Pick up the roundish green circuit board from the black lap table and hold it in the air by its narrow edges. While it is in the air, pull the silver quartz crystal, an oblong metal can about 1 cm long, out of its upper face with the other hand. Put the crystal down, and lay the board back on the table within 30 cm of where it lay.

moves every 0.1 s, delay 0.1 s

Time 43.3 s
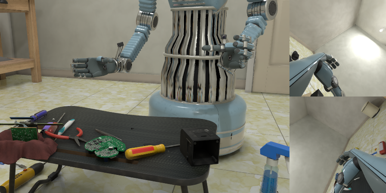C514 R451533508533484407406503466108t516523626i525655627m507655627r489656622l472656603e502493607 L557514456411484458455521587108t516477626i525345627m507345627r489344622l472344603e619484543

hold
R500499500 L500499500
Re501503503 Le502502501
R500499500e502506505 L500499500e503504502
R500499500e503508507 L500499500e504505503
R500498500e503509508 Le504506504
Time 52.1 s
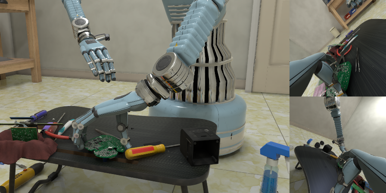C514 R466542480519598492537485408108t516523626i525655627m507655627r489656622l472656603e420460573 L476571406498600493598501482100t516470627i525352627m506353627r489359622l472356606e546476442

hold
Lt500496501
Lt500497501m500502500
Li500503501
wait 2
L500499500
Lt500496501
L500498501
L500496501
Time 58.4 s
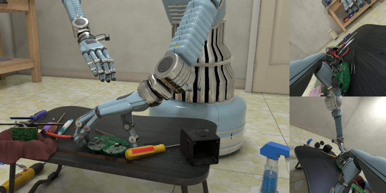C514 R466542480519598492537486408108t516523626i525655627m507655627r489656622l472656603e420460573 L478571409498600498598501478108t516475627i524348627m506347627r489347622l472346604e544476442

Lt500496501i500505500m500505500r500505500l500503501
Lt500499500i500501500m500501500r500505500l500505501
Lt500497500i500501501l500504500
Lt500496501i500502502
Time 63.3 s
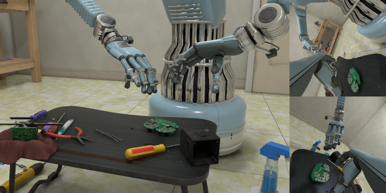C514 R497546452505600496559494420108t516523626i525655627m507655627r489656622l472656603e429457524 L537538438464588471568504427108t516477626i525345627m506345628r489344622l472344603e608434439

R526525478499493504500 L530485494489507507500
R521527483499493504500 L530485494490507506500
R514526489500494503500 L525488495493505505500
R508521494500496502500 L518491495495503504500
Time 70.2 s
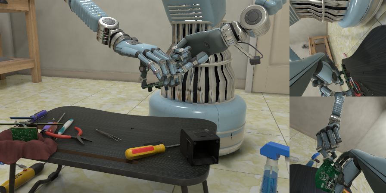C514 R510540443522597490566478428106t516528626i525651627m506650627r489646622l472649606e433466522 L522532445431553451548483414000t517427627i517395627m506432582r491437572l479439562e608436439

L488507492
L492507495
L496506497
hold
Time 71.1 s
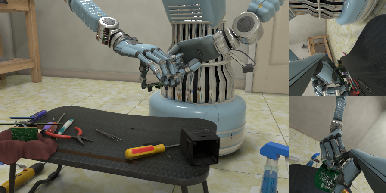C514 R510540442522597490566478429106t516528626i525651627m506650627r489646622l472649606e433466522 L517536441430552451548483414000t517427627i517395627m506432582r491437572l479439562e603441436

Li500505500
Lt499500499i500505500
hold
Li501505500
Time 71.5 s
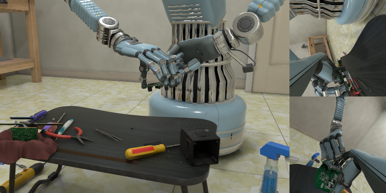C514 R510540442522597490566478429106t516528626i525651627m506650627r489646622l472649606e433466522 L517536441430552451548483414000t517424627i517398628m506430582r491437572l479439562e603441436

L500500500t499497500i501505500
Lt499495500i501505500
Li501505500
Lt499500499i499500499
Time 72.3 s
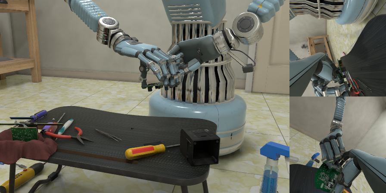C514 R510540442522597490566478428106t516528626i525651627m506650627r489646622l472649606e433466522 L517536441430552451548483414000t518422627i518403628m507430582r491437572l480439562e603441436

Lt499496499i500503500m500501496r500500496l501500497
Lm500501496r499500496l500500497
Li500503499
L500499500m500501496r499499497
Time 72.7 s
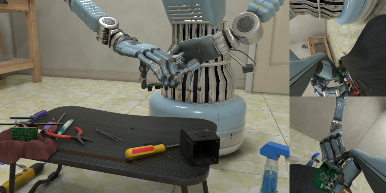C514 R510540442522597490566478428106t516528626i525651627m506650627r489646622l472649606e433466522 L517536441430552451548483414000t518421627i518403628m507429580r491438567l480439558e603441436

hold
L500499500
L500498500
hold
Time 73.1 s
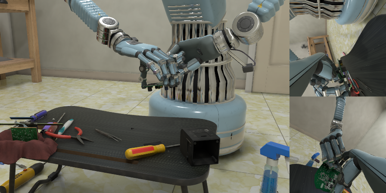C514 R510540442522597490566478429106t516528626i525651627m506650627r489646622l472649606e433466522 L517536441430552451548483414000t518421626i518403628m506428580r490438565l479439556e603440436

L500498501
L500497501
L499496501
L499497501
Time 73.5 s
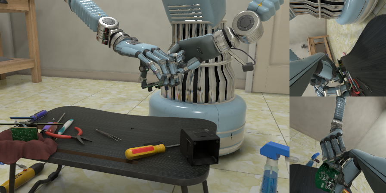C514 R510539442522597490566478429106t516528626i525651627m506650627r489646622l472649606e433466522 L517535441430552451548483414000t518420626i518404627m506428580r490438565l479439556e604440436

L500497501
Lm501501496l501500500
L500499500t498498499
Rt501503501i498497501
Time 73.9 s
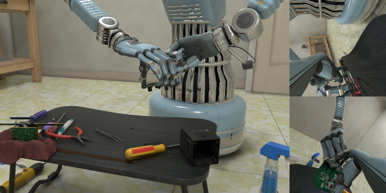C514 R510540442522597490566478429106t516528626i525651627m506650627r489646622l472649606e433466522 L517534442430552451548483414000t518420626i518405627m507428579r490438565l479439556e604439437

Lt498498499r500499499
Lt498498499m500501496r500499498l501500499
L502499502t498498499i500503499l501500498
L505498503r499499498
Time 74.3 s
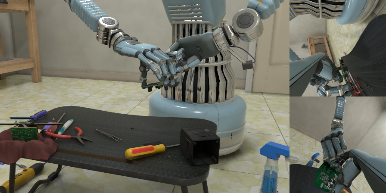C514 R510540442522597490566478429107t517528627i524651627m506650627r489646622l472649606e433466522 L516534442430552451548483414000t518419626i518405627m507428579r491437564l479439556e604439437

L509497505t498499500i500501500l501500499
L513496508m500501496r500499500l501500500
L517494510i501501500l501500501
L519493511i501502500r500499501
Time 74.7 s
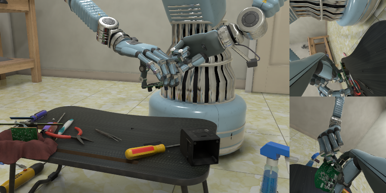C514 R510540442522597490566478429107t517528627i524651627m506650627r489646622l472649606e433466522 L521533444430552451548483414000t518419626i518405627m506428579r491437563l479439555e607438438

L519494512m500502496
L516495511
L509497506l501500501
Rt499503501i501497501
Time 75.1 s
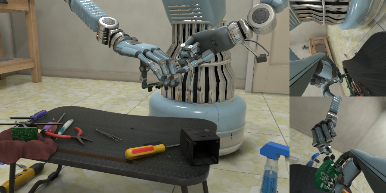C514 R510540442522597490566478429107t517528627i524651627m506650627r489646622l472649606e433466522 L529530449430552451548483414000t518420626i519405627m506428578r491436564l479438556e613434442

L500499500t499497499
hold
hold
L499500500m500501497
L492503496499500501500t499499500i500501500m500502498r499500501
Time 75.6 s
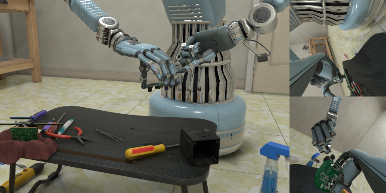C514 R510540442522597490566478428107t516527627i525651627m506650627r489646622l472649606e433466522 L529530449430552451548483414000t518419626i519405627m506428578r491436564l479438556e613433442

L484506491498501502500t498503500i499496500m500502500r499500503l501501503
L480508489498501502500t499503500i499492500m500502501l501501504
L480507489t498506500i498491500r500500503l501501505
L483507491499500501500t499503500i499494500m500501501r500500503
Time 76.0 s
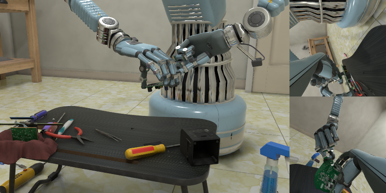C514 R510540442522597490566478428107t516527627i525651627m506650627r489646622l472649606e433466522 L523533446429550451547482414000t517423627i519402627m506429579r490437567l479439559e609437440

L487507493m500501501r500500503l501500502
L492506495t499500500r500500503l501500502
L496505496t499502501m500501501
L499503499t499503500m500501502
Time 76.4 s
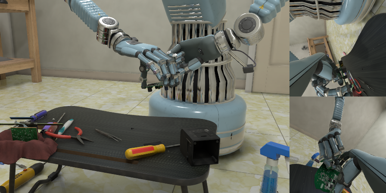C514 R510540442522597490566478428107t516527627i525651627m506650627r489646622l472649606e433466522 L517536442428549450547482414000t517426627i518396627m506430580r490437570l479440562e605441437

L500501500t499502500
Lt499500499i499500500m500500501
Lt499499499
Lm501500500
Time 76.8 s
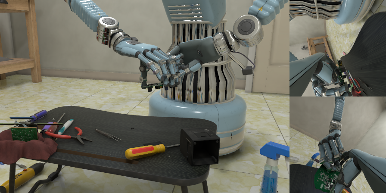C514 R510540442522597490566478429107t516527627i525651627m506650627r489646622l472649606e433466522 L516537442428549450547482414000t517427627i518396627m506431582r491437571l479440563e604442437

Li499500500
Lt500496500i500505500
Lt500495500
Li500505500
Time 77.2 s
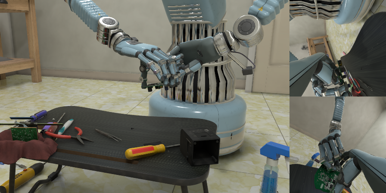C514 R510540442522597490566478429107t516527627i525651627m506650627r489646622l472649606e433466522 L517537442428549450547482414000t517426626i517396628m507431581r491437571l479440563e604442437

L500500500t499495499i500505500
Lt499500500i500505500
Li501505500
Lt499500499i501505500m499502500
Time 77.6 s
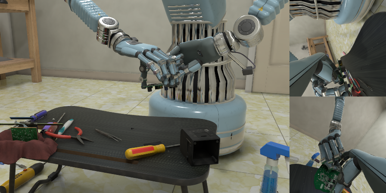C514 R510540442522597490566478429107t516527627i525651627m506650627r489646622l472649606e433466522 L517537442428549450547482414000t517425627i517401628m507429581r491437571l479440563e604442437

Li501505500
hold
Lt499494499m500501500
Li500501500
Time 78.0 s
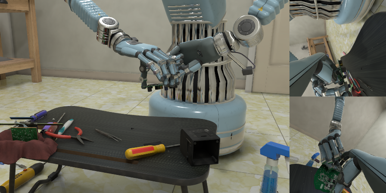C514 R510540442522597490566478428107t516527627i525651627m506650627r489646622l472649606e433466522 L516537442428549450547482414000t517426626i518404628m506431581r491437571l479440563e604442437

Li499501499m501500500
Lt499501500
L500499500t499504501i500504499m501502499r500500499l501499498
Lm500502496r500500496l501500497
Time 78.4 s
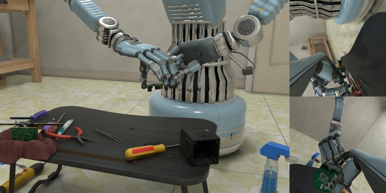C514 R510540442522597490566478428107t516527627i525651627m506650627r489646622l472649606e433466522 L517537442428549450547482414000t517424627i518404628m507429581r491437571l479440563e604442437

Lt499502500i501505499l501500496
L500498500m500501496r500500496l501500496
Li500503499m501501496r500500496l501500496
L500498500t499497498i500505499
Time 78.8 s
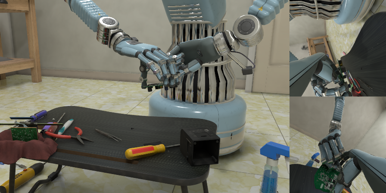C514 R510540442522597490566478428107t516528627i525651627m506650627r489646622l472649606e433466522 L516536442428549450547482414000t517428628i518406627m507430580r491437567l479440559e604442437

L500497501m500501496r499500498l500499498
L500496501m500501496
L500496501m500501496
L499497501m500501497l501500500
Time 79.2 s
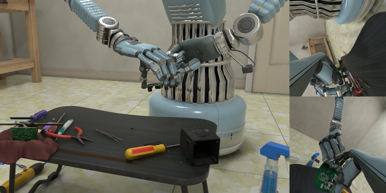C514 R510540443522597490566478428107t516528627i525651627m506650627r489646622l472649606e433466522 L516535442428549450548482414000t517426626i518408627m507431576r490437564l479439556e605441437

Lt500498499i500502500
hold
hold
L503499502
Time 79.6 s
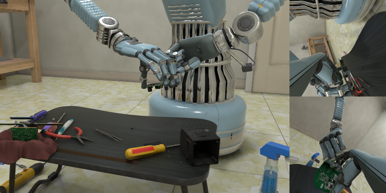C514 R510540442522597490566478429107t516528627i525651627m506650627r489646622l472649606e433466522 L516535442428549450547482414000t516426626i518409627m507431574r490437564l479439556e605441437

L506498503
L509497505
L512496508
L517495510
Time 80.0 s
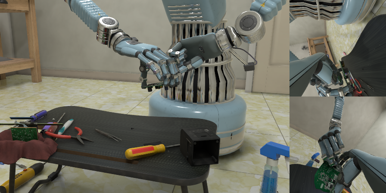C514 R510540442522597490566478429107t516528627i525651627m506650627r489646622l472649606e433466522 L518534443428549450547482414000t516426626i518409628m507431574r490437564l479439556e607440438

L520495511
L519495512
L517495511
L515496509
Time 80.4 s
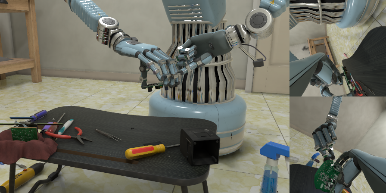C514 R510540442522597490566478429107t516528627i525651627m506650627r489646622l472649606e433466522 L526532448428549450548482414000t516426626i518409628m507431574r490437564l479439556e612436441

L514497510
Rt501502500i499496501m501498501 L516498512502498499500
L519498514503496499500
L519500514503496500500
